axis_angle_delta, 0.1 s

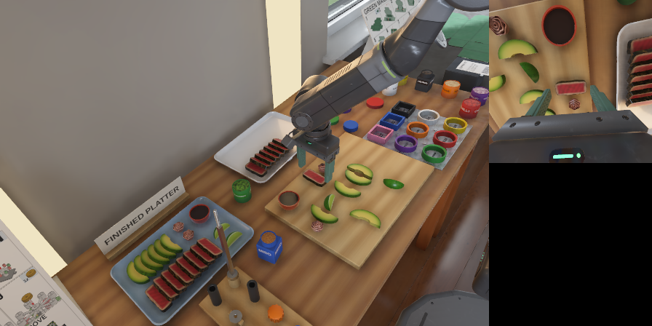R 577 60 53, 0 0 -100, 99 -15 0, 77. Base. Camera 245 641 693, 53 -52 -67, -77 -63 -12

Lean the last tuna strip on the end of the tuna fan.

position: 0.1 -0.1 -1.8; rotation: 0.31 0.95 0.00 0.2; gripper: 7.3
base: 0.0 0.0 0.0
